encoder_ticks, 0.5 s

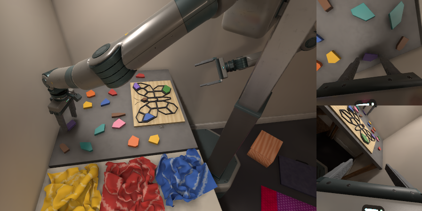R joints -46 23 -25 115 118 -2 12, 233 -85 57, 74 54 -41, 65 -39 66, 128. L joints 33 58 -52 59 71 -59 26, 538 663 21, 8 4 -100, -50 87 0, 78. Torso joints 928. Base. Camera -126 853 691, 42 -59 -69, -78 -62 5
1525,2309,1765,3361,3386,2029,2189,128,2420,2711,1452,2716,2857,1373,2341,78,928,0,0,2048

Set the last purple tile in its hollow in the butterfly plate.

1525,2309,1765,3361,3386,2030,2189,128,2420,2694,1452,2681,2857,1385,2320,78,928,0,0,2048
